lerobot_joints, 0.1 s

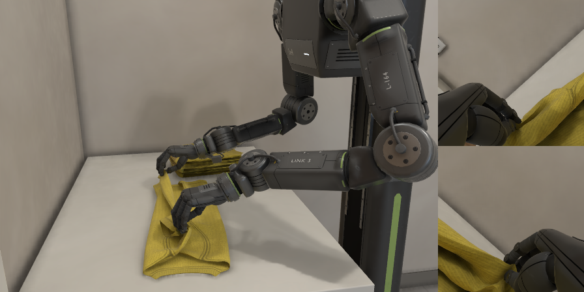R joints -14 12 -18 100 -55 -22 66, 472 -156 56, 58 0 -81, 81 0 58, 0, tips 11 42 100, 20 48 105, 3 51 106, -10 44 102, -23 46 92. L joints -7 37 -38 109 -36 -44 75, 442 187 58, 43 0 -90, -90 -1 -43, 0, tips 12 -49 99, 19 -49 106, 3 -46 105, -11 -41 102, -24 -43 92. Torso joints 830. Base. Camera 482 984 464, -15 -95 -28, -99 16 -2
{"right_j1.pos": -14.4, "right_j2.pos": 11.8, "right_j3.pos": -18.5, "right_j4.pos": 99.9, "right_j5.pos": -54.8, "right_j6.pos": -21.8, "right_j7.pos": 65.5, "right_grip.pos": 0, "right_thumb_x.pos": 11.2, "right_thumb_y.pos": 42.1, "right_thumb_z.pos": 100.1, "right_index_x.pos": 20.5, "right_index_y.pos": 47.5, "right_index_z.pos": 104.6, "right_middle_x.pos": 3.2, "right_middle_y.pos": 51.4, "right_middle_z.pos": 105.5, "right_ring_x.pos": -10.3, "right_ring_y.pos": 44.4, "right_ring_z.pos": 102.2, "right_little_x.pos": -22.8, "right_little_y.pos": 45.6, "right_little_z.pos": 91.9, "left_j1.pos": -6.8, "left_j2.pos": 37.1, "left_j3.pos": -38.2, "left_j4.pos": 109.3, "left_j5.pos": -36.5, "left_j6.pos": -43.6, "left_j7.pos": 75.2, "left_grip.pos": 0, "left_thumb_x.pos": 12.4, "left_thumb_y.pos": -48.7, "left_thumb_z.pos": 98.5, "left_index_x.pos": 18.7, "left_index_y.pos": -48.8, "left_index_z.pos": 106.1, "left_middle_x.pos": 3.0, "left_middle_y.pos": -45.7, "left_middle_z.pos": 104.5, "left_ring_x.pos": -10.5, "left_ring_y.pos": -40.6, "left_ring_z.pos": 102.5, "left_little_x.pos": -23.6, "left_little_y.pos": -42.9, "left_little_z.pos": 92.0, "t1.pos": 829.9, "forward.pos": 0.0, "left.pos": 0.0, "turn_left.pos": 0.0}

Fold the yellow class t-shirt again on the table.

{"right_j1.pos": -13.7, "right_j2.pos": 11.8, "right_j3.pos": -18.8, "right_j4.pos": 98.5, "right_j5.pos": -54.1, "right_j6.pos": -22.0, "right_j7.pos": 65.3, "right_grip.pos": 0, "right_thumb_x.pos": 17.5, "right_thumb_y.pos": 66.2, "right_thumb_z.pos": 83.5, "right_index_x.pos": 16.3, "right_index_y.pos": 30.9, "right_index_z.pos": 96.1, "right_middle_x.pos": 4.0, "right_middle_y.pos": 39.1, "right_middle_z.pos": 99.9, "right_ring_x.pos": -10.3, "right_ring_y.pos": 44.7, "right_ring_z.pos": 102.2, "right_little_x.pos": -22.6, "right_little_y.pos": 45.5, "right_little_z.pos": 91.9, "left_j1.pos": -8.3, "left_j2.pos": 36.1, "left_j3.pos": -37.7, "left_j4.pos": 107.8, "left_j5.pos": -39.7, "left_j6.pos": -42.1, "left_j7.pos": 77.2, "left_grip.pos": 0, "left_thumb_x.pos": 17.8, "left_thumb_y.pos": -68.4, "left_thumb_z.pos": 83.7, "left_index_x.pos": 16.5, "left_index_y.pos": -26.0, "left_index_z.pos": 94.9, "left_middle_x.pos": 4.0, "left_middle_y.pos": -36.0, "left_middle_z.pos": 99.7, "left_ring_x.pos": -10.5, "left_ring_y.pos": -40.9, "left_ring_z.pos": 102.5, "left_little_x.pos": -23.5, "left_little_y.pos": -42.8, "left_little_z.pos": 92.0, "t1.pos": 829.9, "forward.pos": 0.0, "left.pos": 0.0, "turn_left.pos": 0.0}
